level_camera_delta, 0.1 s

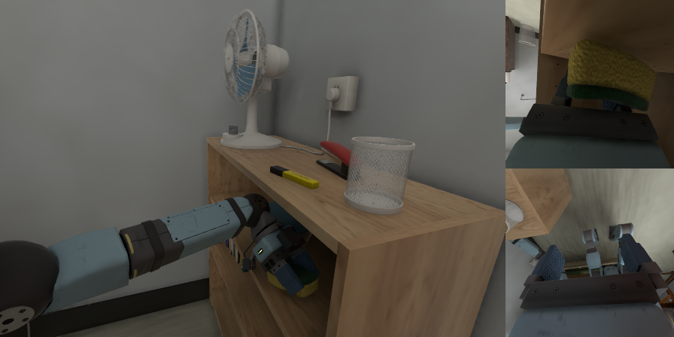R 272 -122 60, 0 100 0, 35 0 -93, 94. L 109 341 418, 58 57 -58, 71 0 71, 46. Camera 950, 1 27 96, 100 -3 0

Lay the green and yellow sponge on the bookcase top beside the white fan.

R500500500 L460500485500500500497
